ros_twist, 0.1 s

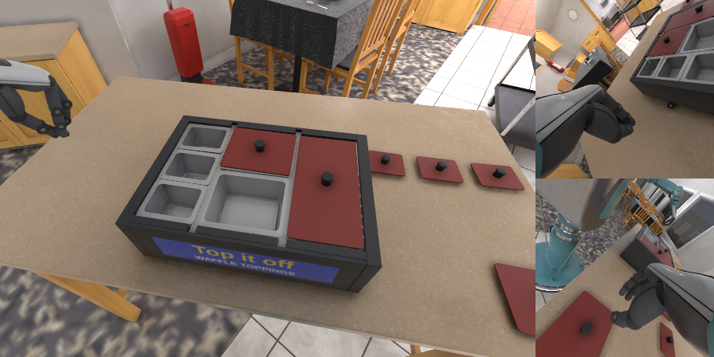R 313 -438 97, 0 1 -100, 21 98 1, 34, tips 15 22 124, 21 71 125, 4 71 125. L 516 351 186, 0 0 -100, -82 57 0, 0, tips 13 -41 122, 22 -48 125, 4 -51 125. Base. Head 0 50. Camera 181 0 459, 64 0 -77, 0 -100 0

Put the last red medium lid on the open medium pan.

right_twist: {linear: {x: -0.059, y: -0.115, z: -0.150}, angular: {x: 0.00, y: 0.00, z: 0.00}}
right_gripper: {position: 0.033}
right_thumb: {thumb_x: 0.000, thumb_y: 0.000, thumb_z: 0.000}
right_index: {index_x: 0.000, index_y: 0.000, index_z: 0.000}
right_middle: {middle_x: 0.000, middle_y: 0.000, middle_z: 0.000}
left_twist: {linear: {x: 0.000, y: 0.000, z: 0.000}, angular: {x: 0.00, y: 0.00, z: 0.00}}
left_gripper: {position: 0.000}
left_thumb: {thumb_x: 0.000, thumb_y: -0.010, thumb_z: 0.006}
left_index: {index_x: 0.000, index_y: 0.000, index_z: 0.000}
left_middle: {middle_x: 0.000, middle_y: 0.000, middle_z: 0.000}
cmd_vel: {linear: {x: 0.000, y: 0.000}, angular: {z: 0.00}}
head: {pan: 0.00, tilt: 0.00}
